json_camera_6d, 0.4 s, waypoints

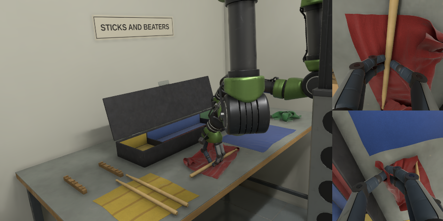R 263 78 1279, 8 97 24, 55 16 -82, 0, tips 0 -7 145, 12 3 147, -12 2 146. L 193 210 1094, 8 97 24, -69 -12 71, 8, tips 0 13 145, 12 -13 147, -12 -12 147. Base. Camera 1295, -8 -97 -24
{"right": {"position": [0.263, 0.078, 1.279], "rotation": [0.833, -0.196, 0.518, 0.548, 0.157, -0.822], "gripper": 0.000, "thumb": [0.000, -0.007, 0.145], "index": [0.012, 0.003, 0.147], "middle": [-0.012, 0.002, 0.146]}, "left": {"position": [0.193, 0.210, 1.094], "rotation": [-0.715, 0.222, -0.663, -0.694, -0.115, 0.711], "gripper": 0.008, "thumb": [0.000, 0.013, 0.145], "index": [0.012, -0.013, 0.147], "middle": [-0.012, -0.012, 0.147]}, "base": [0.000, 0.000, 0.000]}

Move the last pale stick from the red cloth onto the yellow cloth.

{"right": {"position": [0.263, 0.078, 1.279], "rotation": [0.833, -0.196, 0.518, 0.548, 0.157, -0.822], "gripper": 0.000, "thumb": [0.000, 0.022, 0.127], "index": [0.012, -0.022, 0.133], "middle": [-0.012, -0.020, 0.133]}, "left": {"position": [0.076, 0.216, 0.990], "rotation": [-0.326, 0.248, -0.912, -0.942, -0.004, 0.336], "gripper": 0.000, "thumb": [0.000, -0.002, 0.138], "index": [0.012, 0.001, 0.141], "middle": [-0.012, 0.001, 0.141]}, "base": [0.000, 0.000, 0.000]}
